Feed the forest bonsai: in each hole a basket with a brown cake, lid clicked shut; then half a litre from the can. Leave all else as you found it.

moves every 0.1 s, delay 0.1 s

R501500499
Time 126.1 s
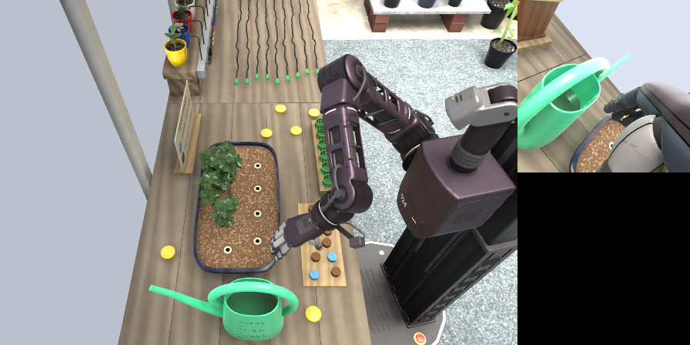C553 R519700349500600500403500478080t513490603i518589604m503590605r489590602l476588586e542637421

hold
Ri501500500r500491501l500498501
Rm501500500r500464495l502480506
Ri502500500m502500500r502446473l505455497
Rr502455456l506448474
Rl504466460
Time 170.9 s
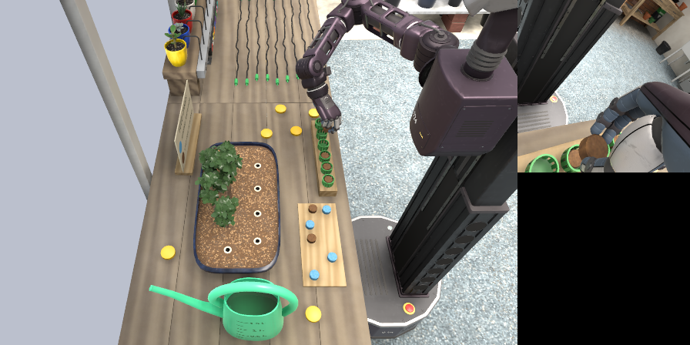C553 R551728470500600500569499427021t513520605i520554605m505554606r491535549l481535544e570662534

R501514505501496501500
hold
hold
hold
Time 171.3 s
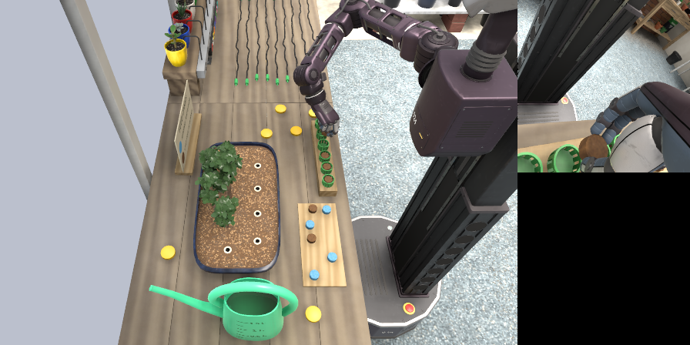C553 R551733473500600500572500431021t513520605i520554605m505554606r491535549l481535544e570663533

hold
hold
R501510498
R501520498
R501525498
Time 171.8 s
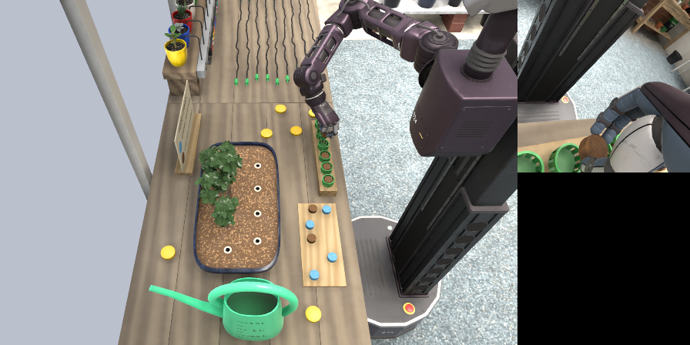C553 R551736472500600500572500431021t513520605i520554605m505554606r491535549l481535544e569665533

R500522498500501500500
R500517498
R501513498500500500500
R501508499
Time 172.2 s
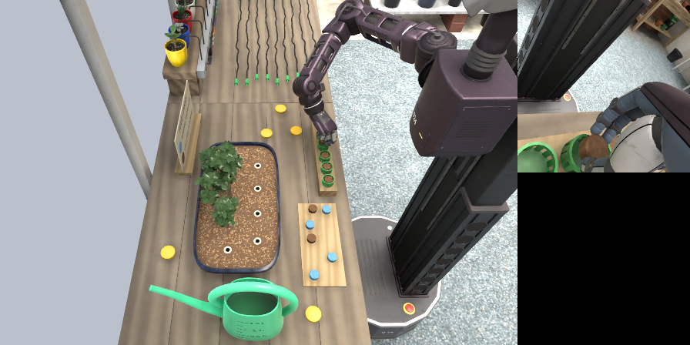C553 R551745472500600500572500430021t513520605i520554605m505554606r491535549l481535544e568669531

R501505499t500506499i500499500m500495498
R500502499t500502500m500498500
Rt500499500i500501500m500501500
Rt500497500i500503500m500503500
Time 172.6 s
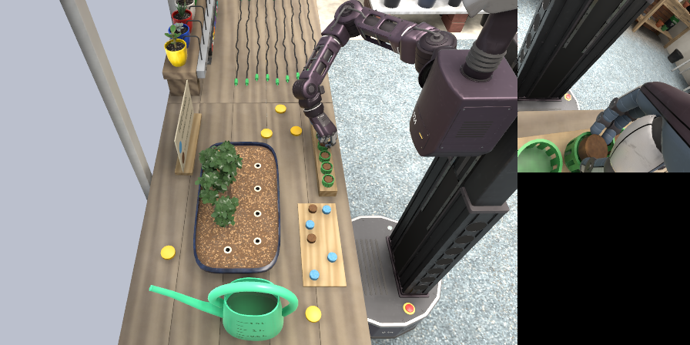C553 R551745472500600500572500430022t513519605i520554605m505555606r491535549l481535544e567669531

Rt500495500i500506500m500506500
Rt500492499i500510500m500512499r500500502l500500501
Rt500495499m500509499l501498503
Rt500498500m500505500r500499505l500499503
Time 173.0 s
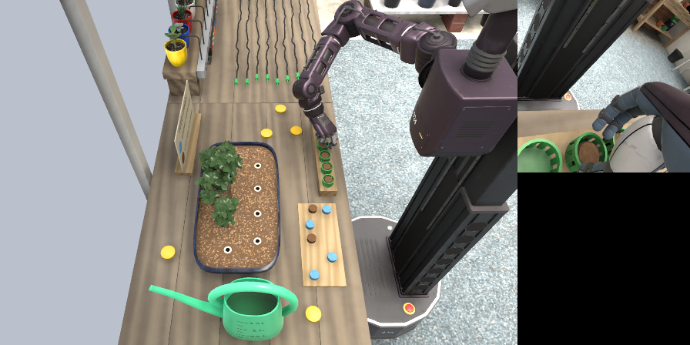C553 R551745472500600500572500430039t513513604i520563605m505565605r492535550l482534545e567669531

hold
Rr500499504l500500501
Rl500500501
hold
Rr500500501l500500501
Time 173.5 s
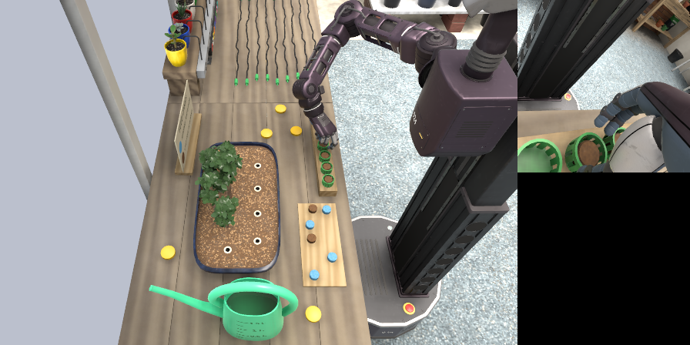C553 R551745472500600500572500430040t513513605i520565605m505566606r492534555l482533549e567669531

Rl501500501
Rl501499502
Rl500500501
R500495499l500500501
R500486499l500500501
R498481490500501500500e497490500
R495483475500503500500
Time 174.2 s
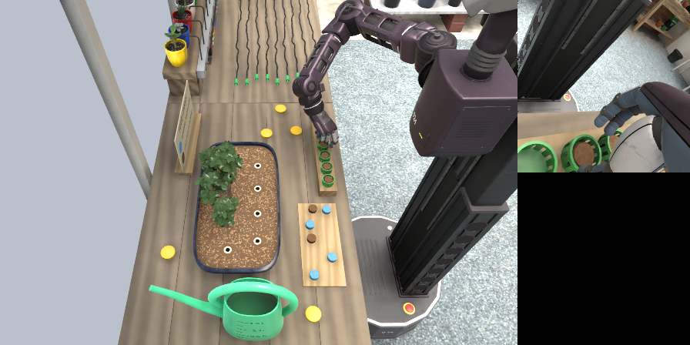C553 R551741471500600500571500430040t513513605i520565605m505566606r492534555l482533550e567667531

R491490461500504500500
R489497453500505500500
R488501450500506500500
R488501449500507500500e470505470
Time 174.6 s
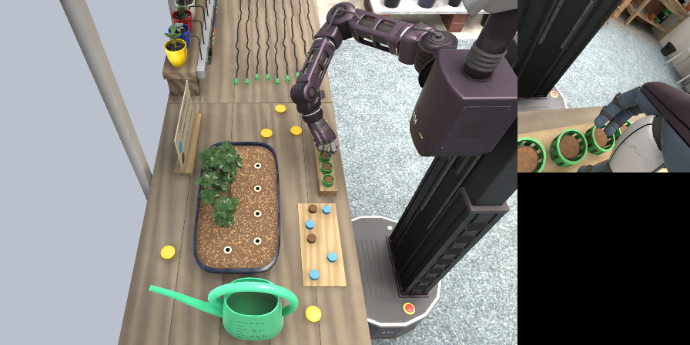C553 R547739454500600500567500425040t513513605i520565605m505566606r492534555l482533550e557669522

R488501449500508500500e472504469
R489502449500508500500e473503466
R489504449499508501500
R489507449499507501500
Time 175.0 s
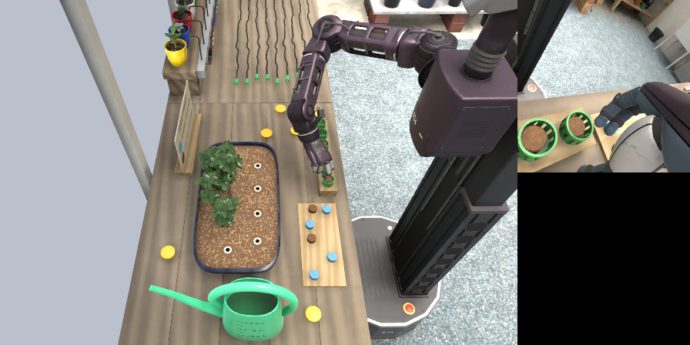C553 R542740433500600501558500419040t513513605i520565605m505566606r492534555l482533550e546671508

R490509453500506500500
R492510460500504500500
R494510469499503501500
R496508478499503501500
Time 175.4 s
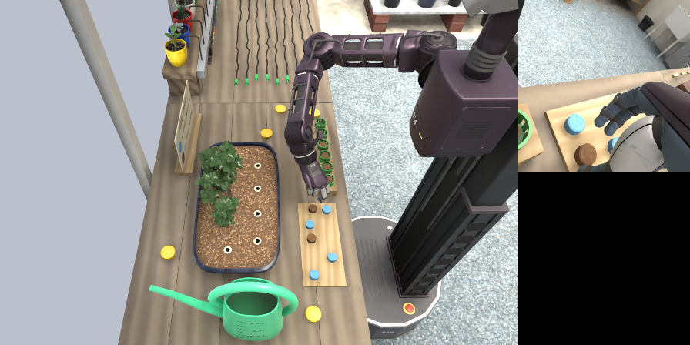C553 R538744416500600500552500415040t513513605i520565605m505566606r492534555l482533550e540676494

R498506487
hold
hold
hold
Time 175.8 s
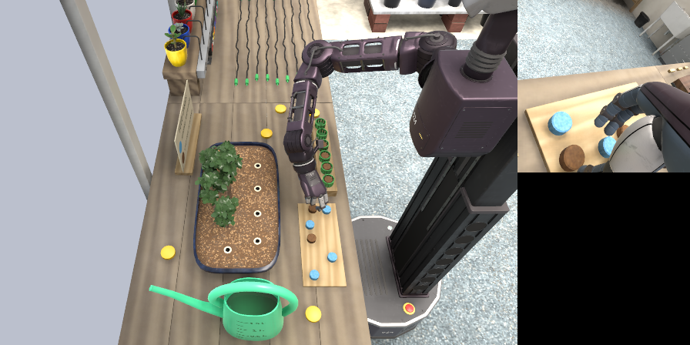C553 R538746413500600500551500414040t513513605i520565605m505566606r492534555l482533550e540677491

R501508500e499500497
R502517499e501507496
R502522499
R501521499
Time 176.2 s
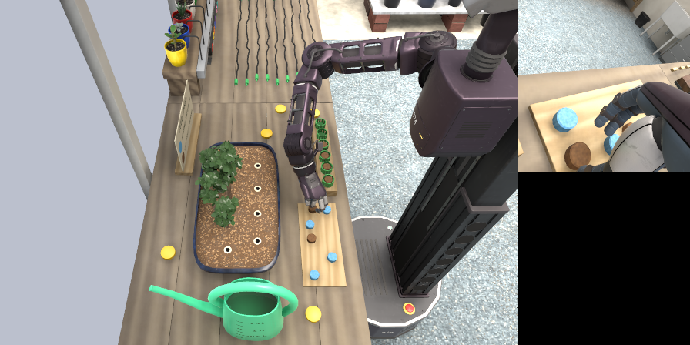C553 R538751413500600500551500414040t513513605i520565605m505566606r492534555l482533550e540680490

R500517500
R501512499
R501507499
hold
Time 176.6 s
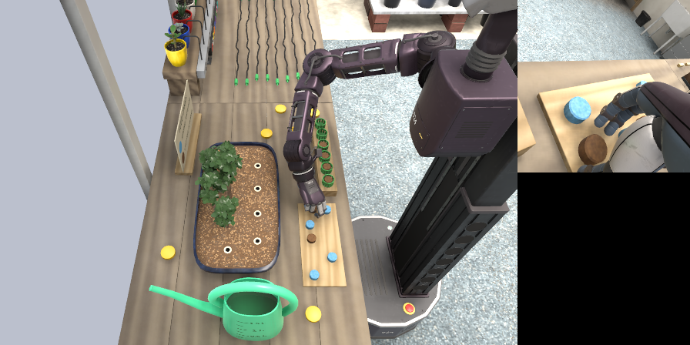C553 R538757413500600500551500414040t513513605i520565605m505566606r492534555l482533550e541683489

hold
Rt500506500i500496501m500494500
hold
Ri499495500m500494500
Rt500505500i499493500m500494500
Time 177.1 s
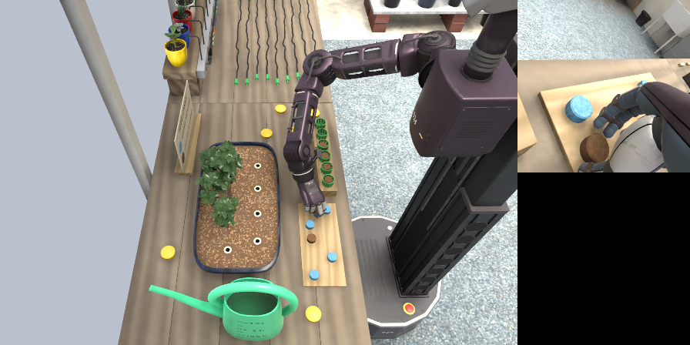C553 R538757414500600500551500414031t513517605i520562606m505561606r492534555l482533550e541684488

Rt500505500i500493500m500494500
Rt500505500i500494500m500494500
Rt500500499i500493499m500499499
Rt500503499i500497499m500498499
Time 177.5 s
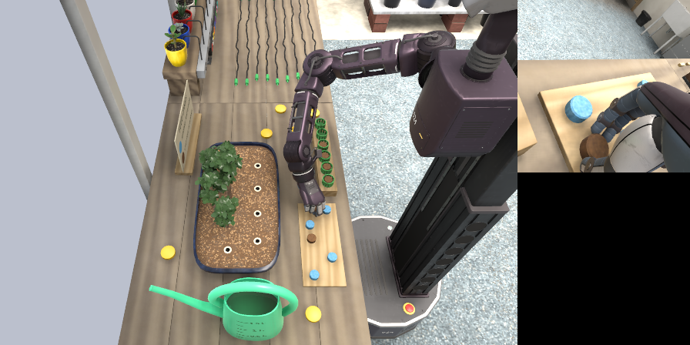C553 R538757414500600500551500414023t513520605i520555606m505556606r492534555l482533550e541683489

Rt500508498i500497499m500496498r500500499l500500499
Rr500500497l501500498
Rm500497499
Rt501507499l501500498
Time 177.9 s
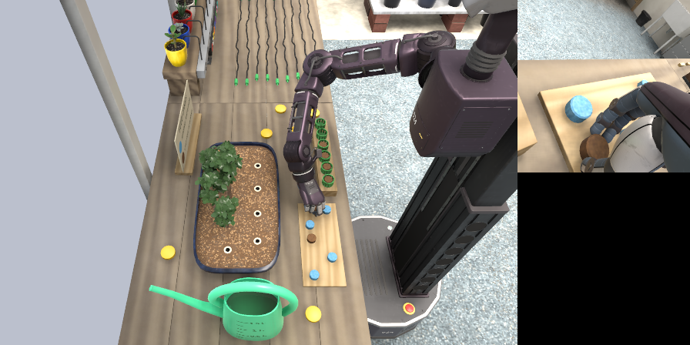C553 R538757414500600500551500414021t512521605i520554605m505556605r492534553l482533548e541683489

Rr500500498l500500498
hold
hold
R501490499
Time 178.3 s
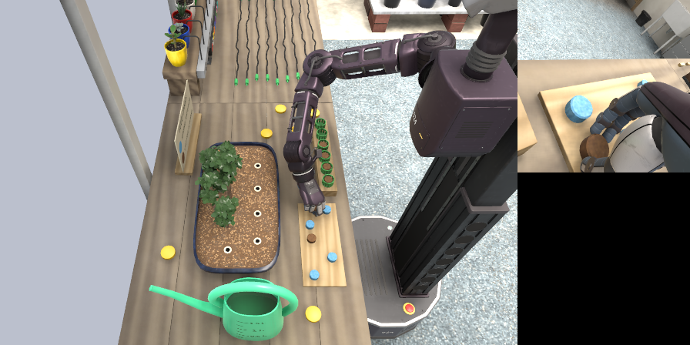C553 R538757414500600500551500414021t513521605i520554606m505556605r492534552l482533547e541683489

R501479501501499501500i499497499r500501499l500501499
R501471512501498501500
R502469526500497500500e503477527
R503472539500496499500e509478536
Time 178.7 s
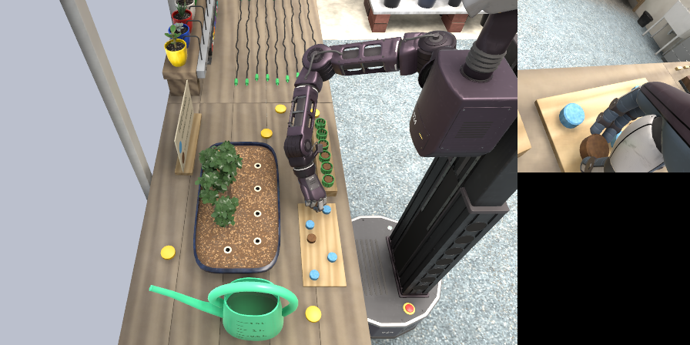C553 R538748417499600501553501415021t513521605i520554605m505556605r492535551l482534546e541676495

R504476547500495500500t501508498m500496499r500501499e516482542
R507481551500494500500t501509498i499496499l500500499e521486543
R509484552500494500500r500501498e524487541
R511488551500495499500e527488539
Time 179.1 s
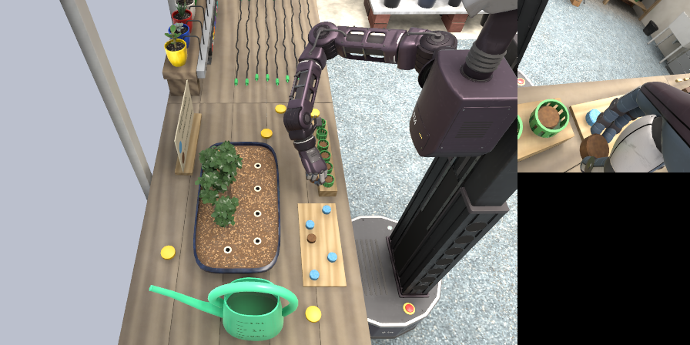C553 R540739436499600500559500419021t513521605i520554605m505556606r492535550l482534545e548670512

R512490552501495499500l500501499
R514492552501495499500
R515493552501494500500
R516493552501494500500
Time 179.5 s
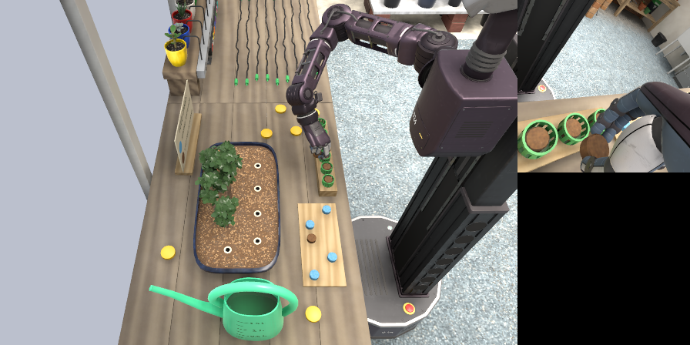C553 R544735458499600500564500423021t513521605i520554605m505556606r492536549l482535544e561666527

R515494551501494500500
R513495546500495499500e532490521
R510497539500496499500
R507498528501496500500
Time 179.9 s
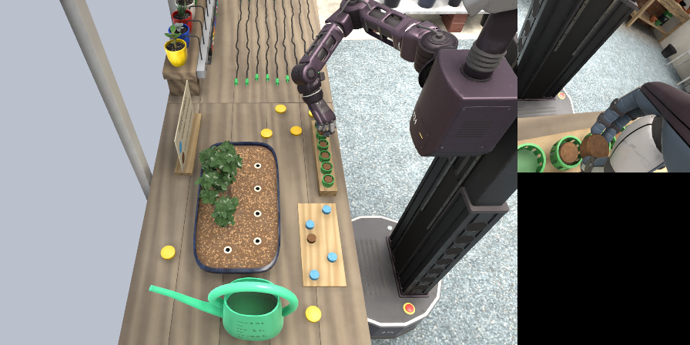C553 R549733478500600499570500428021t513521605i520554605m505556606r492536549l482535544e574663536

R504500519501497500500
R502500509t500506499i500497500
R501500503l501499501
Rr500499501
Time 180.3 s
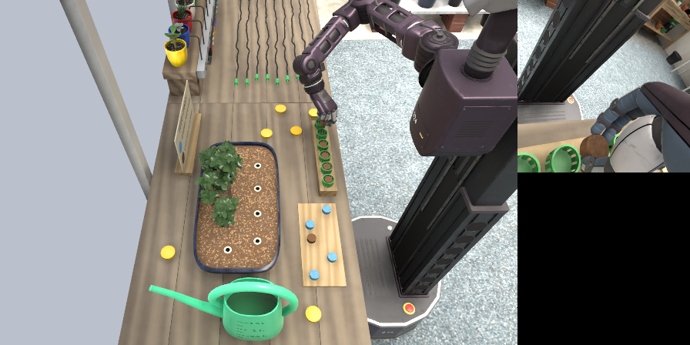C553 R551732485500600500572500430021t513521605i520554606m505556606r492536549l482535544e578662538

Ri500497499
hold
R500505499
R500515499
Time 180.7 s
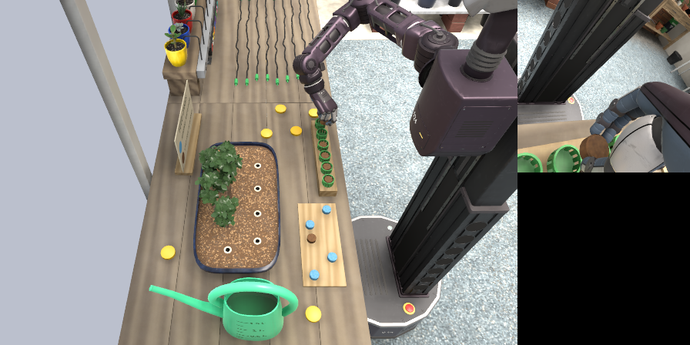C553 R551733485500600500572500430021t513521605i520554606m505555606r492535550l482534545e577662537

R500522499
R500523499
R500520499501500500500
R501515499
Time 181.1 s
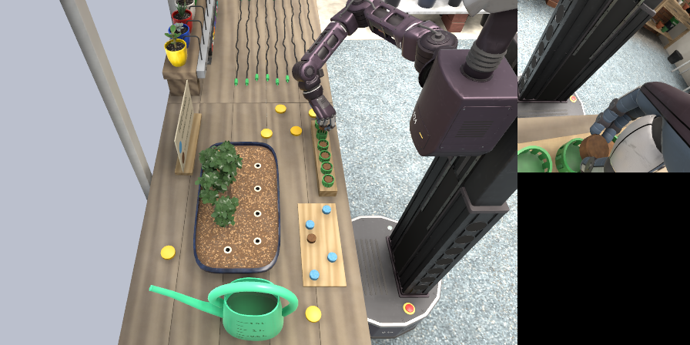C553 R550741485500600500572500430021t513521605i520554606m505555606r492535550l482534545e575666536

R501510499
R501507499
R500504499t501504500i500499500m500498500
Rt500499500i500499500m500499500
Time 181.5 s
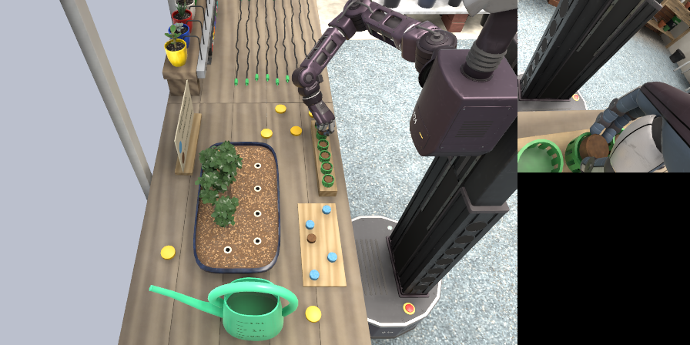C553 R551745485500600501572500430021t513521605i520554606m505555606r492535550l482534545e574668535

Rt500498500i500502500m500502500
Rt500496500i500505500m500505500
Rt500491499i500513499m500511499r500500501l500500501
Rt500494499i499513499m500512499r500499502l500499502
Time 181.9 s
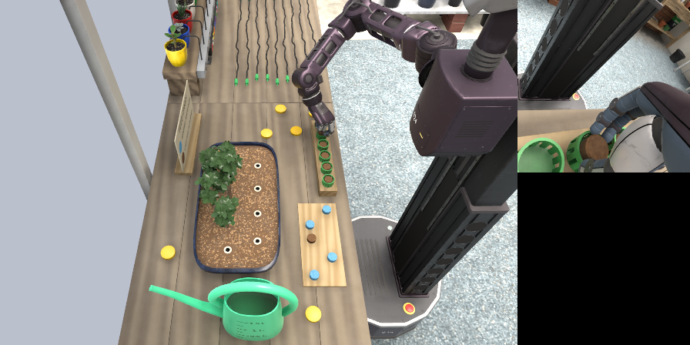C553 R550745485500600501572501430028t513517605i521557606m505558606r492535550l482534545e574668535

Rt500497500i499508500m500507500r500498503l500498502
Ri500501500m500501500r500498503l500499502
Rt500501500l500499502
Ri500498500r500500502
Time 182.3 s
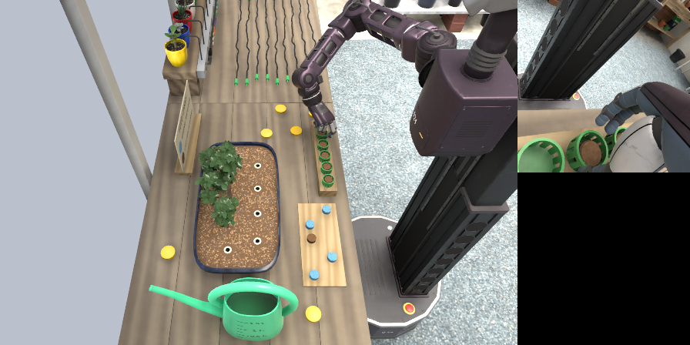C553 R551746485500600501572501430040t513513604i520566605m505566605r492533554l482532548e574668535

hold
Rl501500501
Rr500501501
R500498499l500501501
R500490499
R500480496
R497475482e495491499
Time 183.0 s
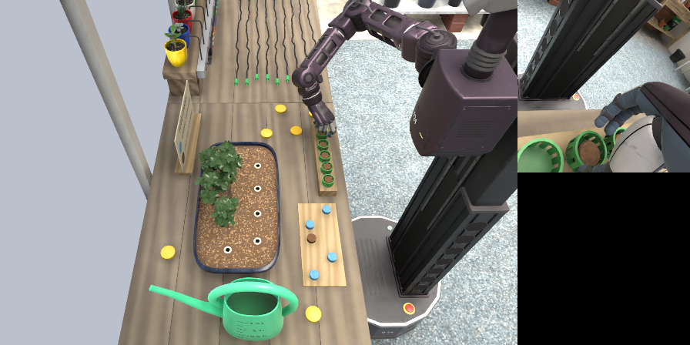C553 R550743485500600501572501430040t513513604i520565605m505566605r492534555l482533550e575666536

R493474466e483493492
R489480454e471495484
R487487448
R487493445
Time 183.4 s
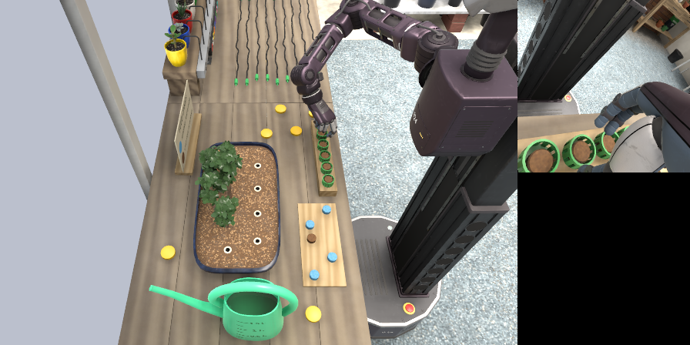C553 R547734471500600501572501431040t513513604i520565605m505566605r492534555l482533550e565664530

R488495444
R489497443e464504465
R490498443e466504462
R490500443e468505458
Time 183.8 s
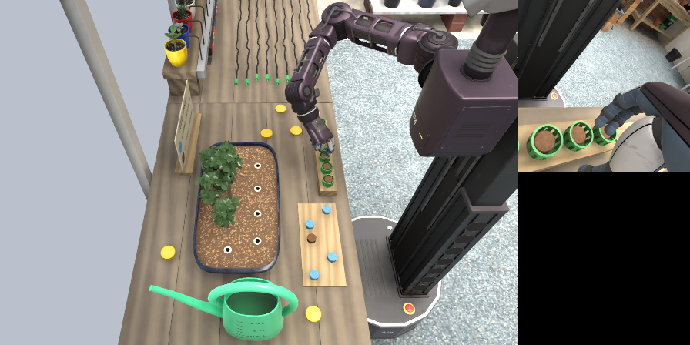C553 R543732448500600501572501431040t513513604i520565605m505566605r492534555l482533550e550666515

R491501443e472507457
R492503443e475507455
R492505444e479508454
R493509444e482510450
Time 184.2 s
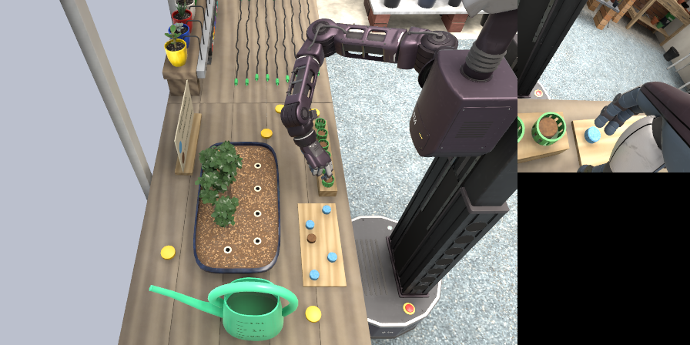C553 R539733425500600501572501431040t513513604i520565605m505566605r492534555l482533550e539669496

R494511445e486512448
R494514445e491514449
R495517447e495516448
R495518453e499514452
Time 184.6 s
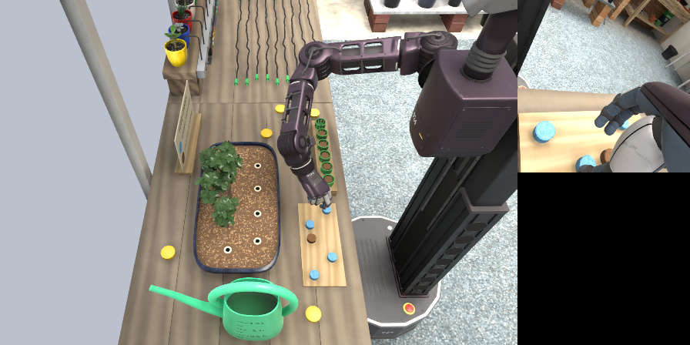C553 R537738403500600501572500431040t513513604i520565605m505566605r492534555l482533550e536675474

R496517462
R497514473
R499511482
R499506491
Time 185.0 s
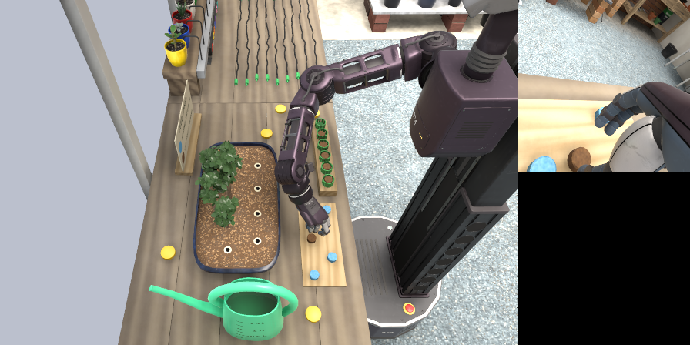C553 R536745389500600501572501431040t513513604i520565605m505566605r492534555l482533550e537679461

R500502497
hold
hold
hold
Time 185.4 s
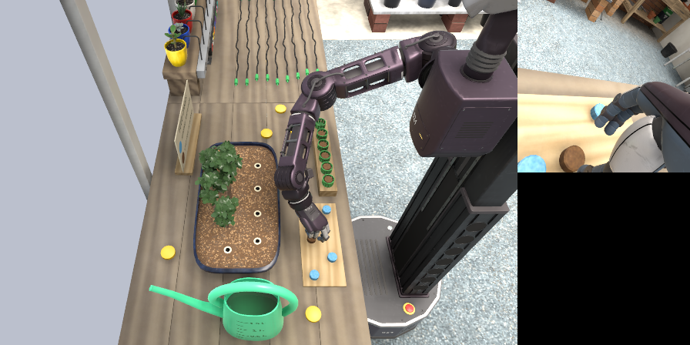C553 R536746388500600501572501431040t513513604i520565605m505566605r492534555l482533550e537680460

R500508500499500500500
R500517501
R501522501
R501520500
